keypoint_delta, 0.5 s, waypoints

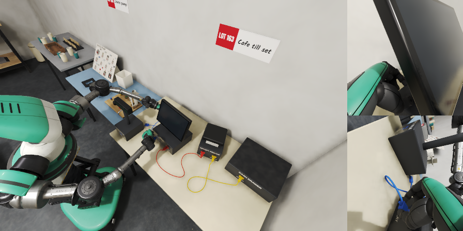R -128 914 607, 40 83 38, -68 -1 73, 6, tips 15 32 123, 16 61 124, 6 45 63, -10 42 56, -22 41 51. L -1 859 756, 46 74 -49, -89 43 -18, 10, tips 17 -30 123, 15 -67 125, 7 -43 74, -10 -40 66, -22 -39 59. Base. Camera 963, 2 74 68, 100 -2 0

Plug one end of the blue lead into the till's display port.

R504502500496500504504500496t503531486i505471486r500502500l500501500 L505511496482509501510498505t491516503i500500500m500500500r500500500l500500500 B500500500
